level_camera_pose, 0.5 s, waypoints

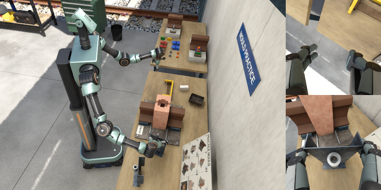R 148 1279 763, 32 59 74, 92 0 -40, 123, tips 0 -70 147, 12 70 147, -12 69 147. L 151 1220 1536, -8 94 34, 21 35 -91, 80, tips 0 49 146, 12 -48 147, -12 -48 147. Base. Camera 1469, 2 73 68, 100 -2 0
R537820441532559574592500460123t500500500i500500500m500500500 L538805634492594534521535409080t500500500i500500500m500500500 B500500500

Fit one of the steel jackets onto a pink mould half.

R538809449528559576594500465108t500543504i500469506m500460503 L537805634492594534521535409081
